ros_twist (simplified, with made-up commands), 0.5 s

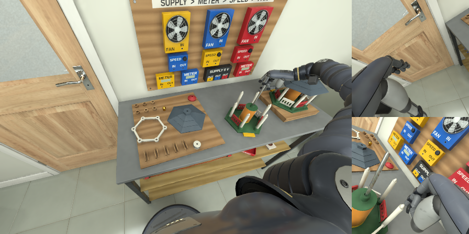R 448 -674 170, 21 23 -95, 83 48 30, 0, tips 21 44 80, 17 48 124, 6 44 75, -10 40 66, -22 39 59. L 422 340 312, 0 0 -100, -100 0 0, 96, tips 15 12 123, 21 -106 124, 4 -106 125, -13 -107 122, -28 -104 102. Base. Camera 122 -32 596, 59 -27 -76, -41 -91 0

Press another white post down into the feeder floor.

right_twist: {linear: {x: -0.003, y: 0.002, z: -0.062}, angular: {x: 0.01, y: -0.01, z: 0.00}}
right_gripper: {position: 0.000}
right_thumb: {thumb_x: 0.000, thumb_y: 0.000, thumb_z: 0.000}
right_index: {index_x: 0.000, index_y: 0.000, index_z: 0.000}
right_middle: {middle_x: 0.000, middle_y: 0.000, middle_z: 0.000}
right_ring: {ring_x: 0.000, ring_y: 0.000, ring_z: 0.000}
right_little: {little_x: 0.000, little_y: 0.000, little_z: 0.000}
left_twist: {linear: {x: 0.000, y: 0.000, z: 0.000}, angular: {x: 0.00, y: 0.00, z: 0.00}}
left_gripper: {position: 0.096}
left_thumb: {thumb_x: 0.000, thumb_y: 0.000, thumb_z: 0.000}
left_index: {index_x: 0.000, index_y: 0.000, index_z: 0.000}
left_middle: {middle_x: 0.000, middle_y: 0.000, middle_z: 0.000}
left_ring: {ring_x: 0.000, ring_y: 0.000, ring_z: 0.000}
left_little: {little_x: 0.000, little_y: 0.000, little_z: 0.000}
cmd_vel: {linear: {x: 0.000, y: 0.000}, angular: {z: 0.000}}
